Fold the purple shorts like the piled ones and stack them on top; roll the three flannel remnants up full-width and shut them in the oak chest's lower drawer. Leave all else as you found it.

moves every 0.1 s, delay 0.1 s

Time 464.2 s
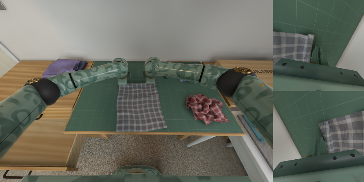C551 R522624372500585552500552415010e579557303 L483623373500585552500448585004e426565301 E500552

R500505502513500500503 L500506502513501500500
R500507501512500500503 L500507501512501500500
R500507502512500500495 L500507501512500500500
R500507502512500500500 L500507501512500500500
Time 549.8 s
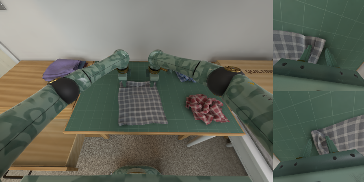C551 R527629367500599514499514401047e571557304 L483628369500599514500486599046e441566303 E500552

hold
R500500499 L500500500
R500500499
hold
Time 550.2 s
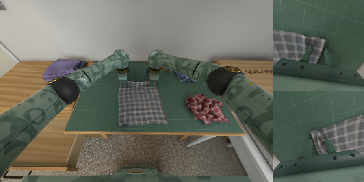C551 R527629368500599514499514401040e571557304 L483629369500599514500486599040e441566303 E500552

hold
R500499500500500500494 L500499499500500500493
hold
hold
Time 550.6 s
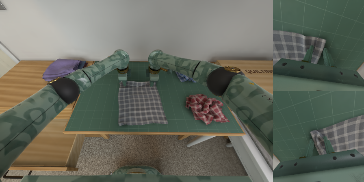C551 R527629368500599514499514401034e571557304 L483629369500599514500486599033e441566303 E500552

R500500499
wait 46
R500499500500500500490 L500500500500500500494
R500499500500500500490
hold
R500500499500500500503
